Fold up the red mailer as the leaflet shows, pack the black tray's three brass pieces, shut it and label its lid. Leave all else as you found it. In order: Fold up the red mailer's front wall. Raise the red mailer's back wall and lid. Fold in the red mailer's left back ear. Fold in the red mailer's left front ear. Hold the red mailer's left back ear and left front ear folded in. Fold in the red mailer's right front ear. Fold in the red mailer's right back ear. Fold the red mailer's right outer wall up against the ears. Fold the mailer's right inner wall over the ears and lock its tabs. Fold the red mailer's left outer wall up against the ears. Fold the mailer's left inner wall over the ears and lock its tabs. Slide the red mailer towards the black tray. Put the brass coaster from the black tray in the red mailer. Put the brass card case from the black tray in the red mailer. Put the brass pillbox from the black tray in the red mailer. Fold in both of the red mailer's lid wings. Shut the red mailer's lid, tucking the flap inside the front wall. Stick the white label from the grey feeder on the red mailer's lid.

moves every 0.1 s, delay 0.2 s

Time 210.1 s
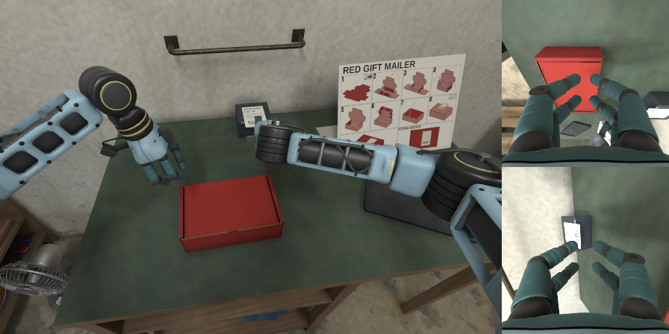C548 R512614386498558581507581442020t519482631i519518631m481518631r481482631e581573308 L458606344524597504483500599012t519514631i519486631m481486631r481514631e400569282

hold
hold
hold
hold
hold
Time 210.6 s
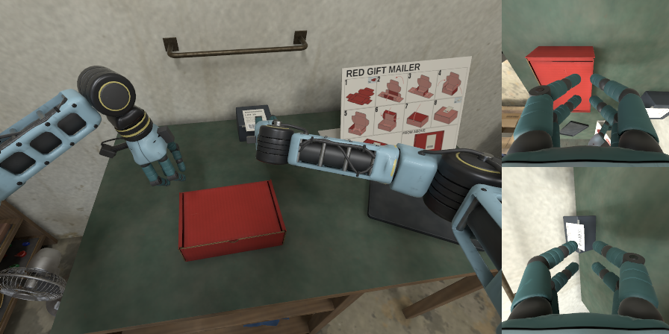C548 R512613385498558581507581442020t519482631i519518631m481518631r481482631e582573308 L458606343524597505483499599012t519514631i519486631m481486631r481514631e399569281

hold
hold
R499508506506500501500
R497520516512500502500
R495533528520501503500
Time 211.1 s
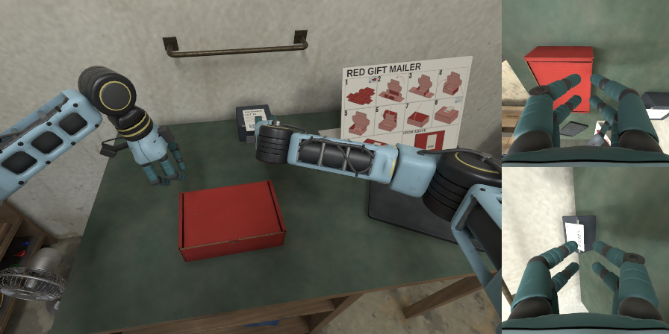C548 R512614385498558581507581442020t519482631i519518631m481518631r481482631e582573307 L458606343524597504483500599012t519514631i519486631m481486631r481514631e400569281

R494539535524501504500
R493535538521500503500
R493527539514499502500
R494515533
R496506525
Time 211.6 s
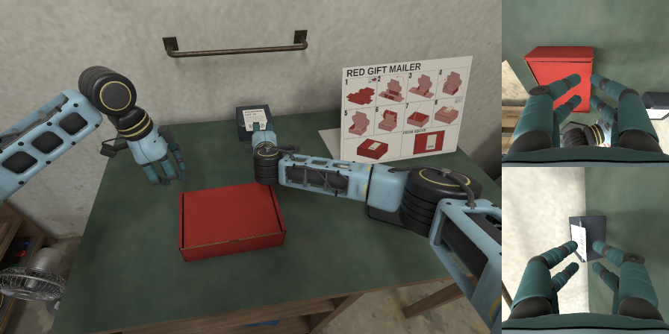C548 R510625397498537593502593463020t519482631i519518631m481518631r481482631e573582306 L458607343524597504483500599012t519514631i519486631m481486631r481514631e400569280

R498501519
R499499516501500500500t500505500i500495500m500495500r500505500
R499499510
Rt500505500i500495500m500494500r500505500
Rt500505500i500495500m500494500r500505500
